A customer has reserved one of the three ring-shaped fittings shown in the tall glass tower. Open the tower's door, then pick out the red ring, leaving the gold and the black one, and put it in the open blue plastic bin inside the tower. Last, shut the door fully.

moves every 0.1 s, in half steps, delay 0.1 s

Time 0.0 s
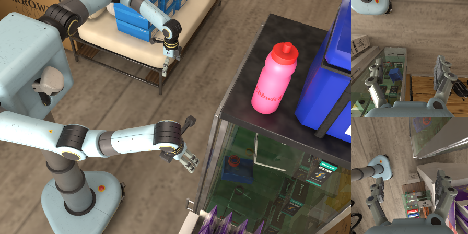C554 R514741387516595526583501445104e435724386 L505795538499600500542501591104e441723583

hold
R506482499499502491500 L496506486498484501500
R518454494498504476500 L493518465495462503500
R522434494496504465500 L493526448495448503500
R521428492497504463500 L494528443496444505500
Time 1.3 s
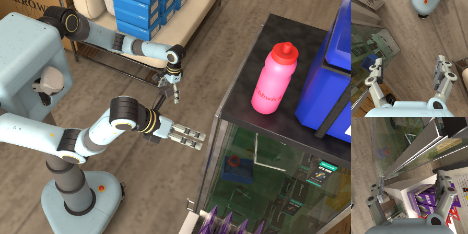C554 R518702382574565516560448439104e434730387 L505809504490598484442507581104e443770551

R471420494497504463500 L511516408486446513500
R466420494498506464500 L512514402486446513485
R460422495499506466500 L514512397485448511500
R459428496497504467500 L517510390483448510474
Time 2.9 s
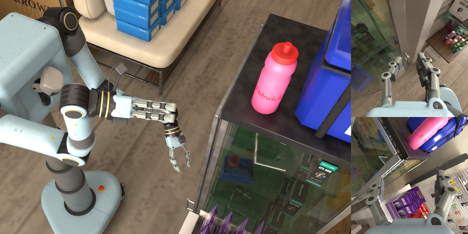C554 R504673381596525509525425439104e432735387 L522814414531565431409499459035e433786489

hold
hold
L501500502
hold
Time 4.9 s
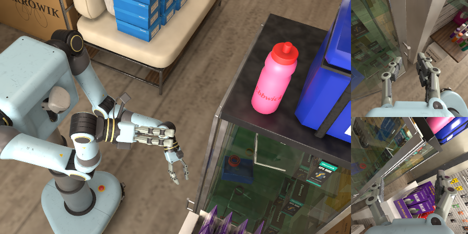C554 R504702381596525509525425439104e432763388 L522843413533564431410500457035e432813488

R500542500e502542499 L500542500e500542500
R500542500e502542499 L498540501e500542500
R498540501e502540499 L498538501e500542500
R498536501e503538498 L497538499e501542497
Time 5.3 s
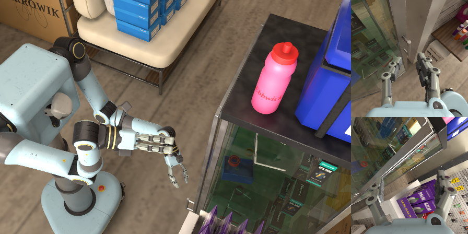C554 R504711381596525509525425439104e433773388 L522852413533564431410500457035e432822488

R498528501e505530497 L499530498e501542497
R498518501e504518495 L500516500e502528499
R498504501
hold
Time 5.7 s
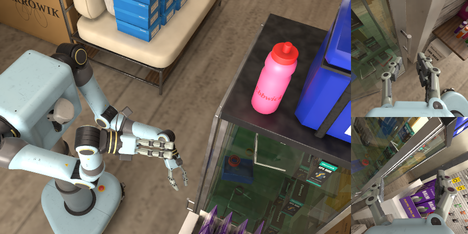C554 R504716381596525509525425439104e433779387 L522858413533564431410500457035e432830488

R498500501
hold
hold
L512522472500492500491
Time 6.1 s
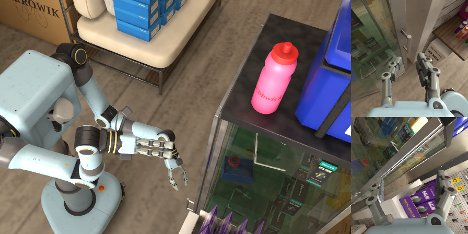C554 R504716381596525509525425439104e433779388 L522858413533564431410500457035e432830488

L523544445500484500500
L526548441500484500500
L523540452500490500500
L518532467500494500500
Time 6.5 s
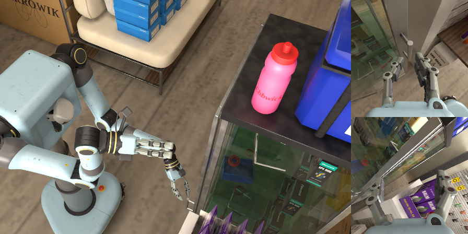C554 R504716380596525509525425439104e433779388 L526866403538564434414499450026e434827480

L515524475
L511520480
L509514483
L505508493
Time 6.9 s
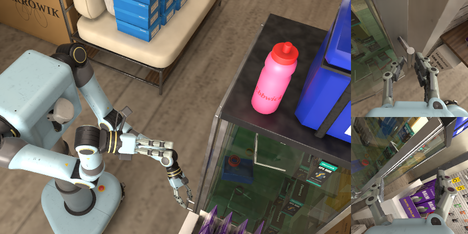C554 R504716381596525509525425439104e433779388 L529872398539564434414499448026e439823476

hold
hold
L500498500500500500474
hold
hold
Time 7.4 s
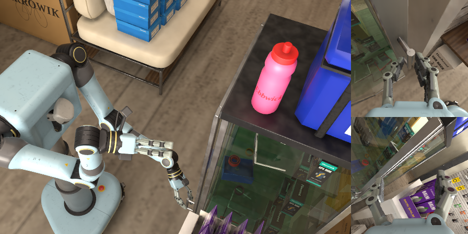C554 R504716381596525509525425439104e433779388 L530872397539564434414500448026e440822475

hold
hold
hold
hold
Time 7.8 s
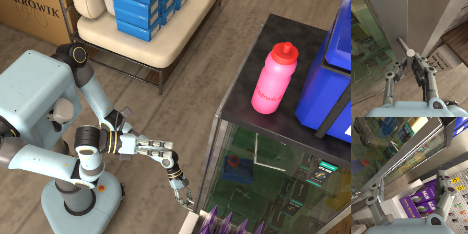C554 R504716381596525509525425439104e433779387 L530872397539564434414499448012e440822475

hold
L484500509502508499500
L467500519502516499500
L453500527500522500500
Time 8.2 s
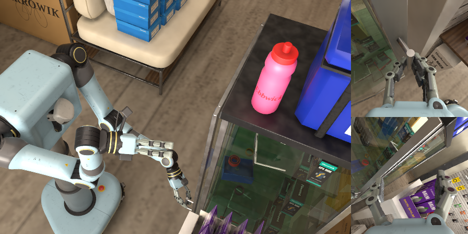C554 R504716381596525509525425439104e433779388 L529872397538564434414499449012e440823476

L447500533500526500500
L437500544500532500500
L429500553500536500500
L425500565502540499500
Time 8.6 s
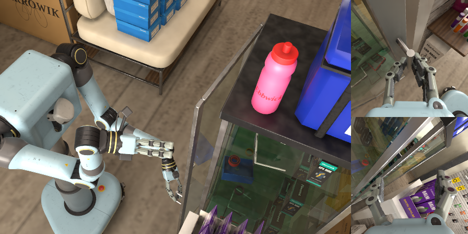C554 R504716381596525509525425439104e433779387 L518872405526564428406499466012e433829483

L421500572502540499500
L424500579502540499500
L427500585502538499500
L431500589502536499500
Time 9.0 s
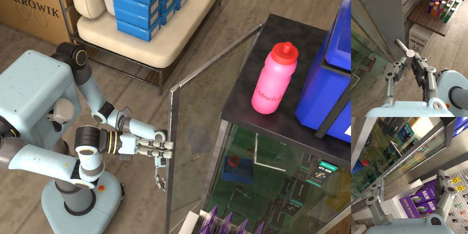C554 R504716381596525509525425439104e433779387 L499872422503564423400500496012e426834497

L436500593502534499500
L441498597502532499500
L446498599502528499500
L453498602501526502500
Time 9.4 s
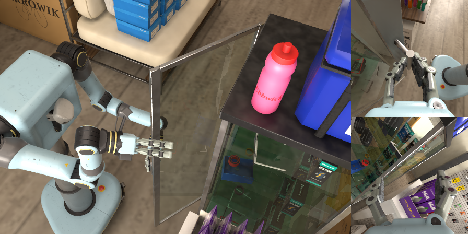C554 R504716381596525509525425439104e433779387 L485872442485564425402500520012e422835516

L459498605501524502500
L465498606502520499500
L470498608502518499500
L477498611502516499500
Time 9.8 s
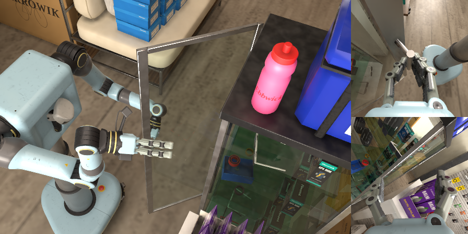C554 R504716381596525509525425439104e433779387 L477872462473564428406499535012e421831536

L484498611501514497500
L490498610501510497500
L497496610501508497500
L504496609501508497500
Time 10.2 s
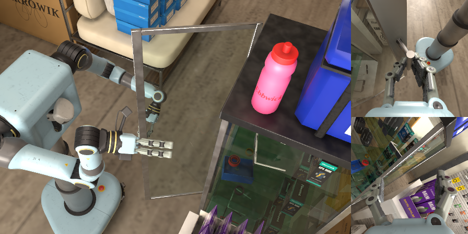C554 R504716381596525509525425439104e433779387 L473872485465564432411499545012e422820556

L509496606499506498500
L512496592
L515496577501502497500
L515496561
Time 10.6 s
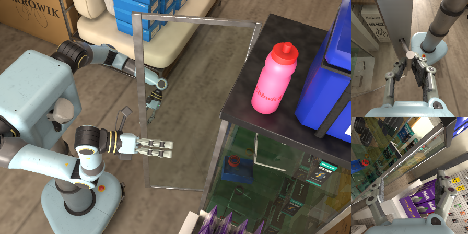C554 R504716381596525509525425439104e433779387 L473872510461564433413499549011e424808569

L514496547
L512496537
L512494528
L509494516
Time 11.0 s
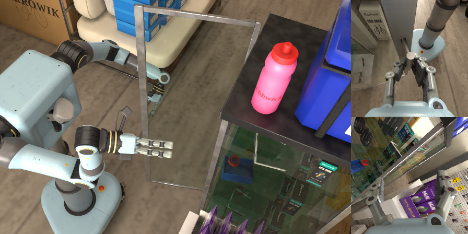C554 R504716381596525509525425439104e433779387 L475872519461564435414498550011e426803572

hold
hold
hold
L503494498496498498520
hold
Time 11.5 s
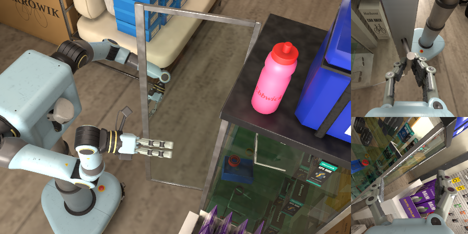C554 R504716381596525509525425439104e433779388 L476872521461565435414498550011e427803572

hold
hold
hold
L500500500
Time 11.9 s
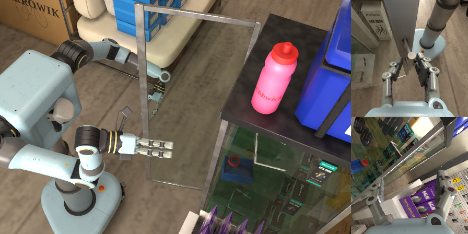C554 R504716381596525509525425439104e433779388 L476872521462564434413500550031e427802573

L504496511
L513488530504502502500
L524478549
L535470560
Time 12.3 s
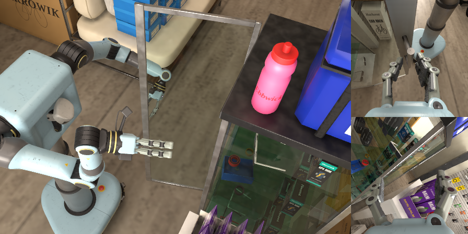C554 R504716381596525509525425439104e433779388 L477871522462564434413500550031e428801573

L519480556500496500500
L486502539499490503500
L451524527497482506500
L426534520495472507500
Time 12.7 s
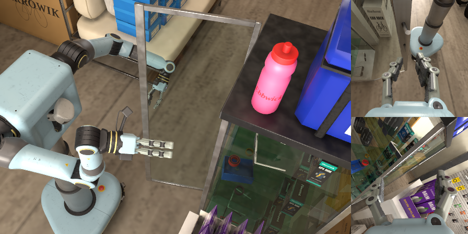C554 R504716381596525509525425439104e433779388 L481867534462564434413498548031e430796576

L417536500493468509500
L420532466489468509500
L429522435486472508500
L438512414484476505500
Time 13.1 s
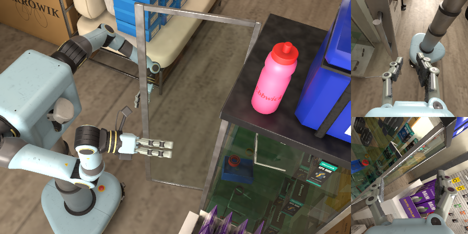C554 R504716381596525509525425439104e433779387 L464875534474558423404494527031e420789583

L450504402483478503500
L460498396480476502500
L472490393479476500500
L486482392478474499500
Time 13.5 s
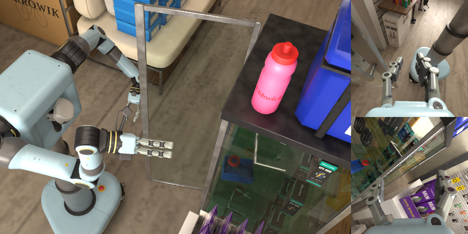C554 R504716381596525509525425439104e433779388 L453877514488547413401493510031e407793583

L499476399479472496500
L509474409478470494500
L516472421478470494500
L523472429479470492500
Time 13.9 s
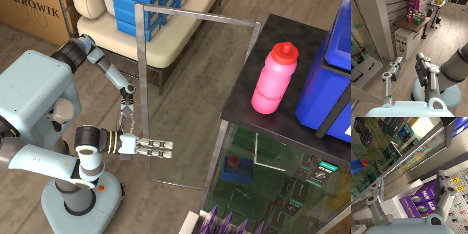C554 R504716381596525509525425439104e433779388 L452872492508533406401495490031e394803576

L530470436479468492500
L537468444482468492500
L544468449483468491500
L551468452482468490500
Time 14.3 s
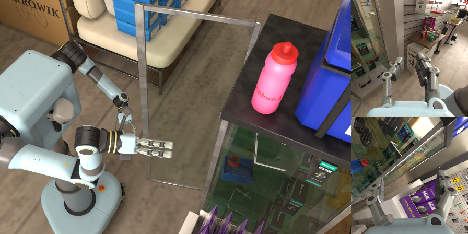C554 R504716381596525509525425439104e433779388 L458866479531518407405498468031e384812566

L557466455484466489500
L566462459485466490500
L575460465488466491500
L584460469489466490500
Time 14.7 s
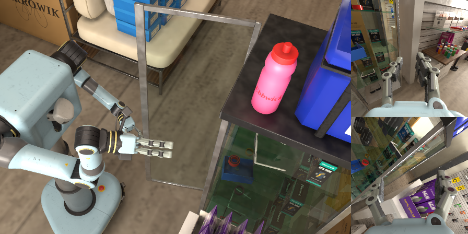C554 R504716381596525509525425439104e433779388 L471859469554504416416499446031e378821552

L592458472489464490506
L597456476490464492500
L599454479494466494512
L601452483498468497500
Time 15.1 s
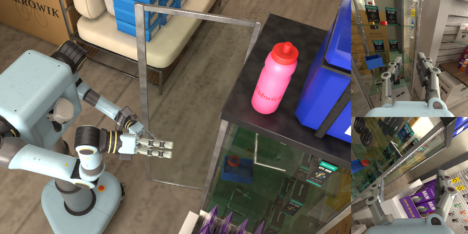C554 R504716381596525509525425439104e433779388 L490850463574494433433499426037e381830536

L601450483500470500508
L600450481501472502500
L588454483502474503507
L564464486500480504500
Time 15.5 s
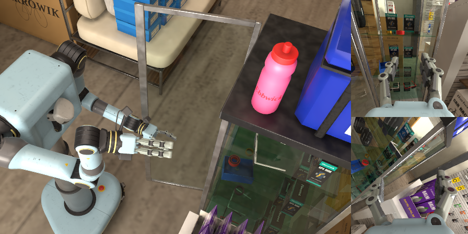C554 R504716381596525509525425439104e433779388 L509842460585493448448499414051e392836523

L546472484501488506500
L543474486503490505500
L548470483504488507507
L566460478504484511500
